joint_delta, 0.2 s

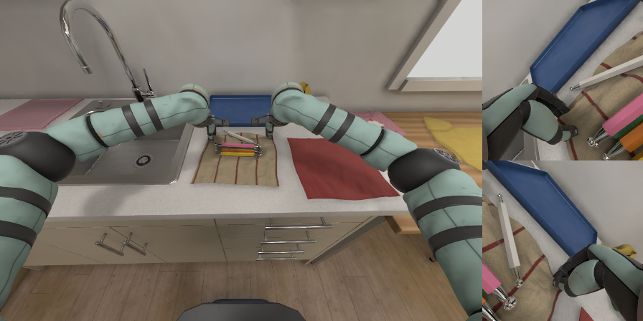R joints 84 42 -55 86 78 -97 87, 649 -100 929, 0 0 -100, 100 0 0, 0, tips 13 38 103, 18 46 105, 4 44 104. L joints 92 47 -68 87 82 -87 89, 647 104 925, -1 0 -100, -100 0 1, 20, tips 13 -23 105, 18 -55 105, 3 -56 105. Torso joints 178. Base. Head 0 35. Camera 192 0 1293, 68 0 -73, 0 -100 0

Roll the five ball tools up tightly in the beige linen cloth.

R497502503499500511478500t504525486i499481491m500493496 L507502503499510493499501t500500500i500500500m500500500 B500500500
